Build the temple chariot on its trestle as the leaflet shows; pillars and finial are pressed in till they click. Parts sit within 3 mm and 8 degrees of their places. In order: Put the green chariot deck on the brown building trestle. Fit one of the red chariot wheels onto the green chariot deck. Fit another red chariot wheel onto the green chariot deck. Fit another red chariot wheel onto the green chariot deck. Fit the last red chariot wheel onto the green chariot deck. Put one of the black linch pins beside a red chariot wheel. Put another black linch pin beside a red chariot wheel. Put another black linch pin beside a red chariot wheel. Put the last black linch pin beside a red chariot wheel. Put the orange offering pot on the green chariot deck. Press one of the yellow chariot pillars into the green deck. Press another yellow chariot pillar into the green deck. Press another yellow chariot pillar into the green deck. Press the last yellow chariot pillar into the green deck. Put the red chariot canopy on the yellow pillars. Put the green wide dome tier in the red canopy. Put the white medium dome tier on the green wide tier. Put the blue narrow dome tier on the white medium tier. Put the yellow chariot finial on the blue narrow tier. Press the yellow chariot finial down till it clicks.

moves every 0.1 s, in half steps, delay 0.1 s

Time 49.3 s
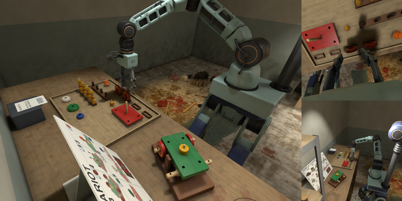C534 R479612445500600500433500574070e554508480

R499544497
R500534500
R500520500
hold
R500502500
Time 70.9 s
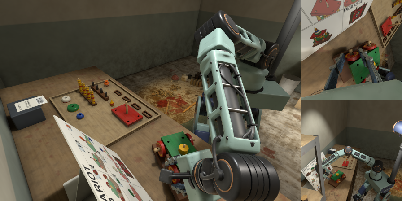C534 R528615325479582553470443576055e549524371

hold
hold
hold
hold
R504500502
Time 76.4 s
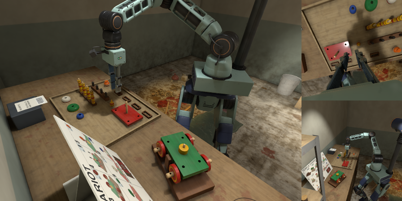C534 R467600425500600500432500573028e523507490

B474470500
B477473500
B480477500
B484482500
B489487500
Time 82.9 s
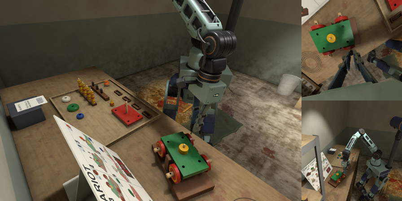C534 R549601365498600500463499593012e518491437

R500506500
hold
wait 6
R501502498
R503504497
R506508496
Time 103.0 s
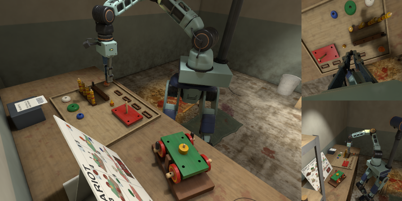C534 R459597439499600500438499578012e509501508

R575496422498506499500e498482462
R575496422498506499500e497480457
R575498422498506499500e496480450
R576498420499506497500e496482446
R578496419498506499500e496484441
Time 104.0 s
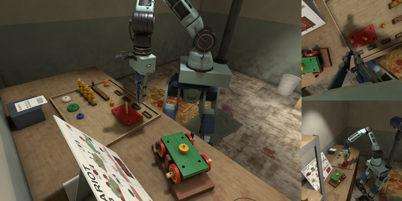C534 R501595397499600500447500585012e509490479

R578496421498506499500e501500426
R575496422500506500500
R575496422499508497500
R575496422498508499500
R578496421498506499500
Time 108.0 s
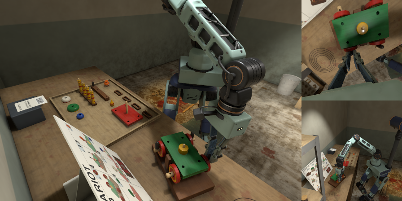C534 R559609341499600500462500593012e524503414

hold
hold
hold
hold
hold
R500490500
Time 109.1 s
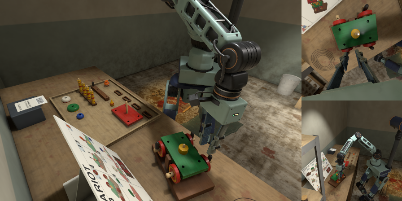C534 R552599348499600499462501592029e521496425

R423498577502492501500e459484580
R421504578503492499500e461490581
R420504580503492499500e469488583
R423504577502494501500e477488580
R421504576502494501500
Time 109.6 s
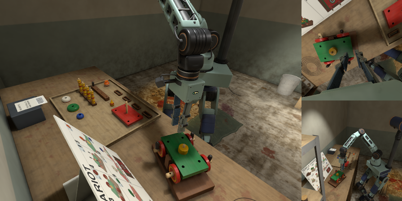C534 R530599368500600499455501590029e512492447

R420504580502494501500
R422504581502494501500
R422504579502494501500
R419504577502494501500
R420504580502494501500
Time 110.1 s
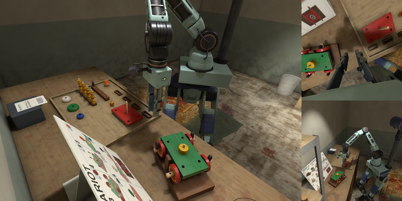C534 R508600389500600499450501587029e508491470

R422504579502494501500
R421504578502494501500
R421504578502494501500
R420504580502494501500
R422504581502494501500e499520561
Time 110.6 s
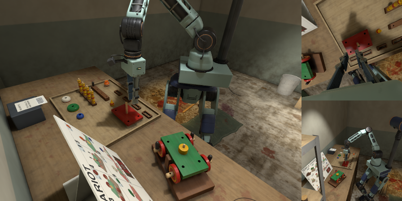C534 R489601408500600499446501584029e507493485

R422504581502494501500e498524558
R422504579502496501500
R423502577502496501500
R422502579502494501500
R422504579502494501500
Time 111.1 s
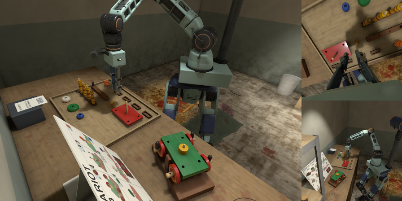C534 R465602431501600500441501580029e507500502

R422504581502494501500
R422504579499494502500
R422504579499494502500
R422502579502494501500
R422506579502494501500
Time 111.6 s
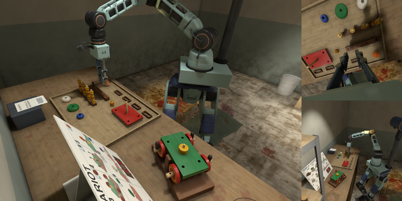C534 R443603452501600500436501577029e505509510

R423510577502492501500
R428520573501492503500
R437534562
R456540544
R479538521
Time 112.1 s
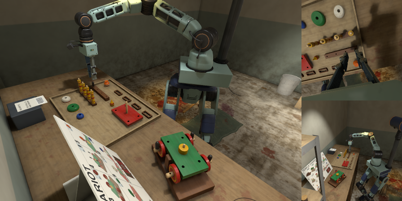C534 R425610469501600500432501573029e500520512

R495524502
hold
hold
R500500500
hold
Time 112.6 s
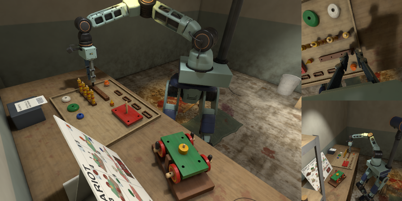C534 R424614469500600500432500573029e500522512

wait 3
R500510500
R498522499
R498530499501500498500
R498528499
R500522500
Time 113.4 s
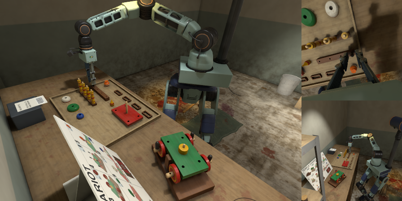C534 R424618469501600500432500573029e499524511

R500514500
hold
hold
R500500500500500500472
hold
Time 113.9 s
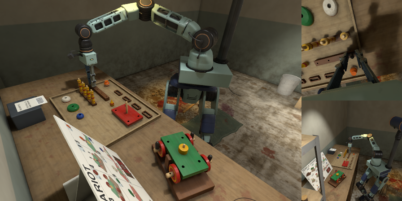C534 R424621469501600500432500573028e498526511

hold
hold
hold
hold
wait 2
R500480500
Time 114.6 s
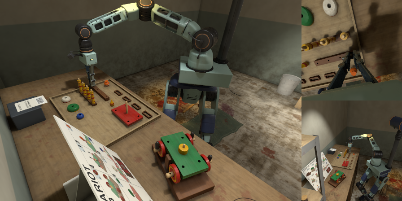C534 R424621469501600500432500573012e498526511

R504458495
R517444477
R530442454500502500500
R544458432500504500500
R557480414498508499500
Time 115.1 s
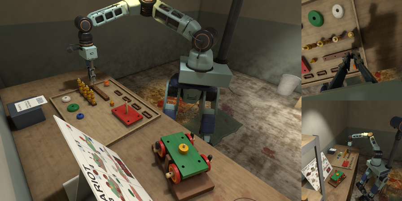C534 R428609463500600501433499574012e501516510

R560492406499508497500
R560494406501506498500
R560494406500506500500e496482470
R562494407498506499500e495484467
R562494407498506499500e493482462
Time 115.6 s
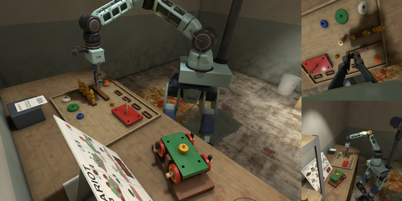C534 R446607438500600501438499579012e501509502

R561494405498506499500e492482455
R560494406498506499500
R562494407499508497500
R563492405499508497500
R562494407498506499500
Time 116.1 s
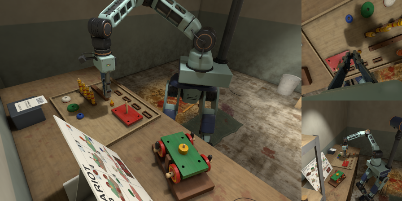C534 R463605414501600501444500583012e499505487

R561494409498506499500
R561494409498506499500
R561492405500506500500
R563492405500506500500
R562494407498506499500
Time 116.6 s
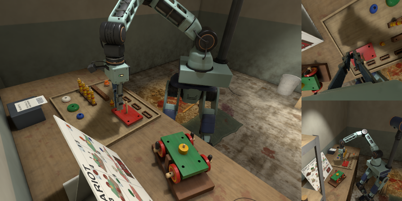C534 R480603389500600501448499586012e499502468

R561494409498506499500
R562492407498506499500
R562492407498506499500
R561494409498506499500
R561494409498508499500
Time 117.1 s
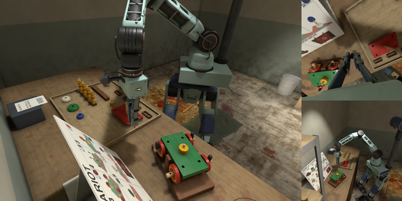C534 R497601365501600501454500589012e502504447

R562494407498508499500
R562492407498506499500
R560492411500506500500
R561494409500506500500
R558500416498506499500
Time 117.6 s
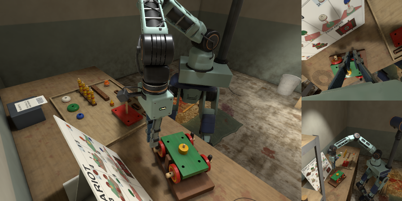C534 R513599343501600501459500591012e509508428

R548506427498506499500
R530514452
R515520476
R502516495
hold
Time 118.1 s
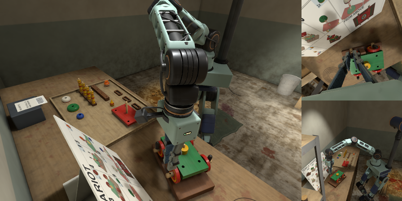C534 R524602327501600501462500593012e516515413

R500500500
hold
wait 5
R500502500
R499504497
R499508497
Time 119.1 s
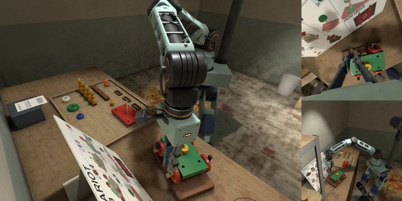C534 R524603327501600500462500593012e516515414

R500510500
R500512500
R500512500
R500510500
R500510500
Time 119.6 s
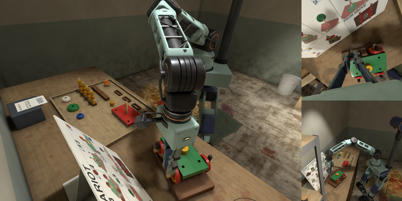C534 R524605326501600500462500593012e516517413

R500510500
R500512500
R500512500
R500510500
R500508500
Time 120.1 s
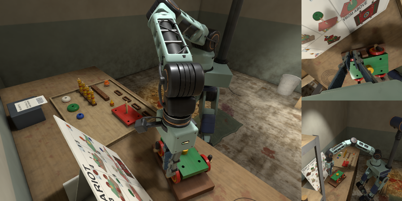C534 R524608327502600500462500593012e516518413

hold
hold
hold
R500498500500500500516
hold
hold
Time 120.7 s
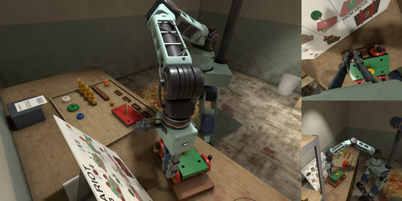C534 R524609327501600500462500593017e515518413

hold
hold
hold
R500492500
R500474500
R492454512
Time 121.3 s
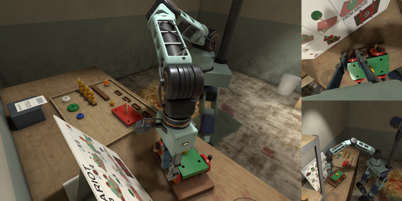C534 R524609327502600500462500593029e516518413

R481440537
R467448562500506500500
R460472579500514500500
R453496589502518501524
R452506592502518501500
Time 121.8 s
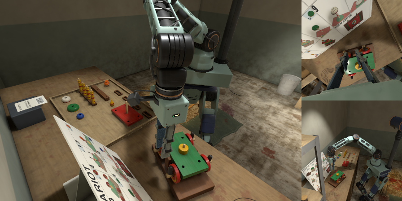C534 R516597340501600500469501595029e510505429

R451508594502516501500
R450508596500516500500
R450508596500514500500
R450510596503514499500
R451510594503514499500
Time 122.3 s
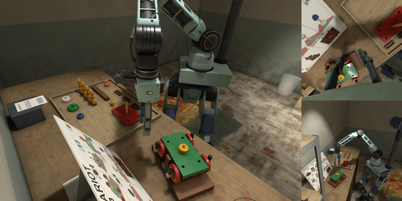C534 R502599366500600499483501599053e505498452

R448510595502516501500
R450508596502516501500e498488576
R451508594502514501500
R451510594502514501500
R451510594502514501500
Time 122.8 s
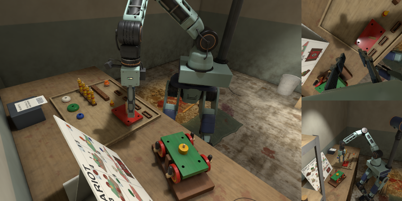C534 R489601389500600500496500600053e505494469

R450510596501516498500
R448508595501516498500
R447508597502514501500
R451508594502514501500
R452510597502516501500
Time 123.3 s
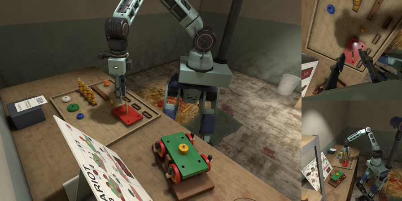C534 R475603414501600500510500599053e508493487

R450510596502516501500
R451508594502514501500
R450508596500514500500
R449508598500514500500
R451508594502514501500
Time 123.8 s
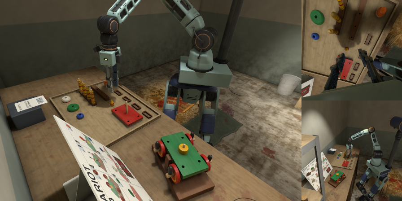C534 R461606440501600500524500597053e511495501

R451508594501516503500
R449508598501516503500
R450510596502518501500
R452514592502522501500
R457520586500518500500
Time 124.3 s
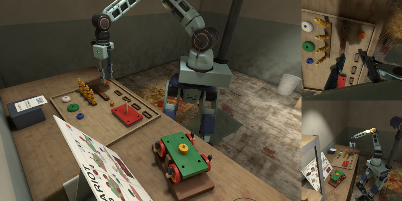C534 R447608465500600500538500592053e512499511

R463530578500510500500
R471534555
R483532528
R495522506
hold
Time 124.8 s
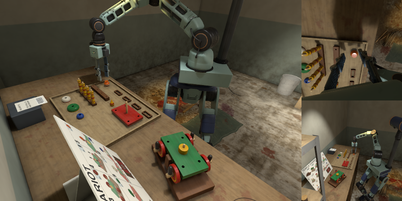C534 R438616482501600500546500589053e510508517

hold
hold
hold
hold
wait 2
R502500501500492500500
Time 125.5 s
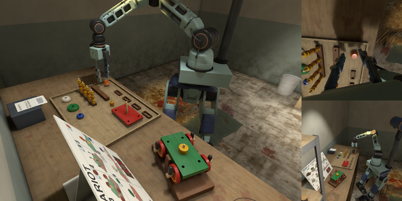C534 R438617482500600500546500589053e510508517

R502500501500484500500
R503500499500476500500
R505500498500468500500
R505500498500464500500
R504500500502462501500
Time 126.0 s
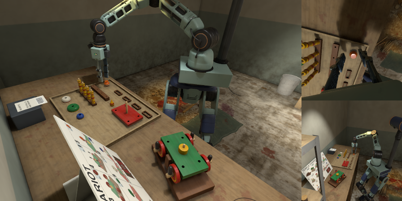C534 R439617482500600500523500597053e510509519

R504500500502462501500
R504500500500462500500
R506500501500462500500
R507502499500462500500
R505500498500462500500
